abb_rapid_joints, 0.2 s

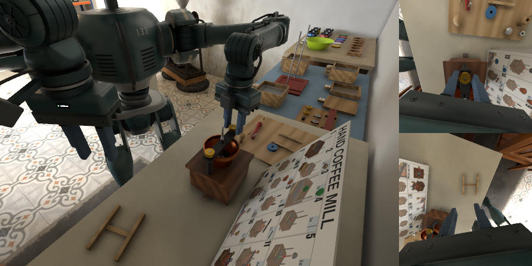R joints 107 27 -89 83 -76 101 87, 496 -118 273, 0 -1 -100, -50 -86 1, 40. L joints 100 51 -92 109 98 -93 -14, 430 212 177, -1 0 -100, 95 30 -1, 32. Torso joints 358. Base. Camera 804 -62 512, -72 32 -62, 42 91 -2
T_ROB_R: MoveAbsJ [107.5,27.3,-88.8,82.9,-75.6,101.3,87.4], vmax, fine, tool0;
T_ROB_R: g_MoveTo 39.6;
T_ROB_L: MoveAbsJ [99.5,50.8,-92.3,109.4,97.7,-93.1,-14.1], vmax, fine, tool0;
T_ROB_L: g_MoveTo 31.7;
Set_torso [358.4];
Set_base [0.0,0.0,0.0];

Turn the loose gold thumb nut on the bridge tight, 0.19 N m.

T_ROB_R: MoveAbsJ [107.8,27.1,-88.7,82.6,-75.4,101.7,87.3], vmax, fine, tool0;
T_ROB_L: MoveAbsJ [102.2,50.5,-94.9,109.0,99.3,-92.3,14.6], vmax, fine, tool0;
Set_torso [354.6];
